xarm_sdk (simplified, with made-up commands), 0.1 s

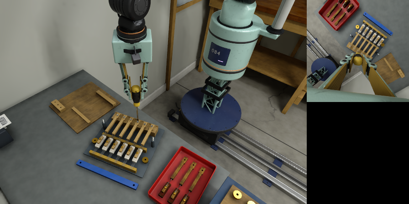R 807 -15 231, 0 0 -100, 71 -71 0, 31. Base. Camera 1207 422 785, -53 -46 -72, -66 75 1
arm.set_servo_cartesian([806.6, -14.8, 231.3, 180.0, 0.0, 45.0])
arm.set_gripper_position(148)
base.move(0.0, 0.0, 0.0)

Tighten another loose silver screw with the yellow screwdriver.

arm.set_servo_cartesian([806.1, -15.6, 232.2, 180.0, 0.0, 64.5])
arm.set_gripper_position(105)
base.move(0.0, -0.1, 0.0)
